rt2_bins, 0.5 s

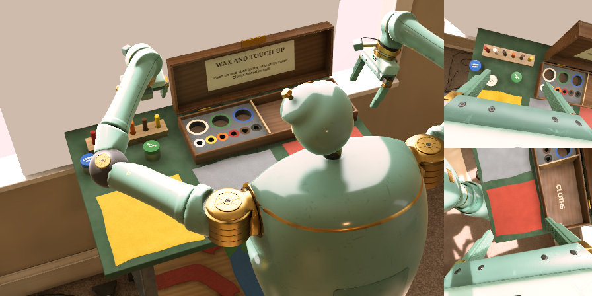R 446 -283 1047, 0 34 -94, 100 1 0, 110. L 633 305 1044, 41 1 -91, 1 -100 -1, 110. Base. Camera -763 533 2272, 66 -22 -72, -33 -94 -2

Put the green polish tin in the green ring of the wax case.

0 128 128 92 128 128 128 0 128 128 92 128 128 128 0 128 128 128
